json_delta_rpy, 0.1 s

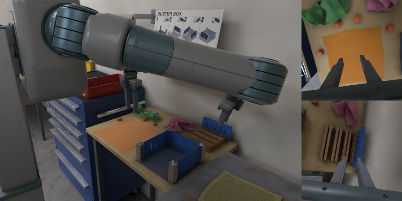R 712 -208 976, 24 38 -89, 94 12 31, 28. L 434 159 975, 0 -1 -100, 13 -99 1, 50. Base. Camera -95 -774 1428, 54 77 -36, 82 -57 1

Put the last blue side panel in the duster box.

{"right": {"position": {"x": 3.7, "y": 7.1, "z": -1.4}, "rotation": {"roll": 0.0, "pitch": 0.1, "yaw": -0.2}}, "left": {"position": {"x": -0.7, "y": 18.7, "z": -4.3}}}
